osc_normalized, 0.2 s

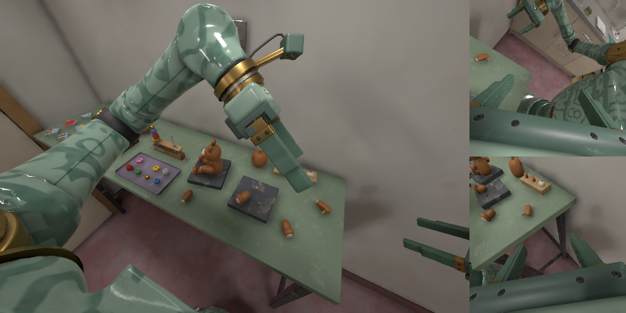R 496 -282 91, 39 70 -60, 88 -48 0, 73. L 365 28 313, -18 -77 -61, -90 -13 42, 110. Base. Head 26 45. Camera 173 36 494, 64 31 -71, 44 -90 0

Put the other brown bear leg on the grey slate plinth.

[-0.086, 0.323, -0.056, 0.013, -0.003, 0.315, -0.34, 0.000, 0.000, 0.000, 0.000, 0.000, 0.000, -1.00, 0.000, 0.000, 0.000, 0.000, 0.000]
